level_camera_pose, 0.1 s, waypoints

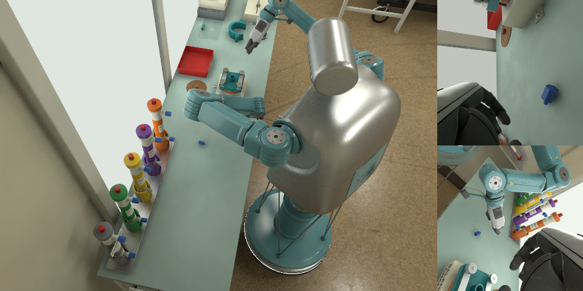R 166 993 1145, -19 97 12, -55 -1 -83, 15, tips 17 26 106, 17 68 108, 6 44 74. L 25 1199 876, -47 79 -40, 66 0 -75, 15, tips 17 -26 107, 17 -68 108, 6 -44 74. Base. Camera 1254, 2 83 55, 100 -3 0
R542748536481597512445499417015t500500500i500500500m500500500 L506800469453579460566500425015t500500500i500500500m500500500 B500500500

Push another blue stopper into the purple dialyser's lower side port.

R541748536481597513444500417015t499500500m500500499 L506800469453579460565501424015 B505487483
